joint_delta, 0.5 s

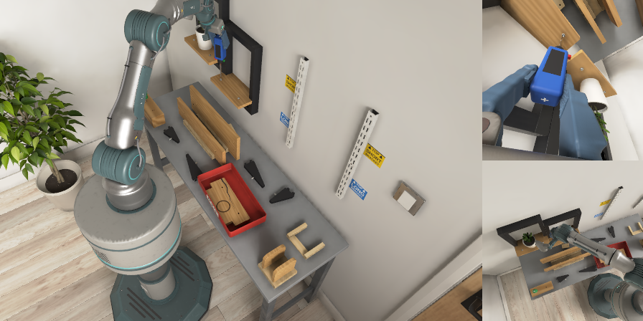R joints -17 38 71 -3 47 7, 752 216 478, 40 9 -91, -20 98 1, 42. Torso joints 266. Base. Camera -306 -725 1373, 51 38 -77, 61 -79 2

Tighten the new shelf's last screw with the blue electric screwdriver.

R500512517497471503488 B500500500
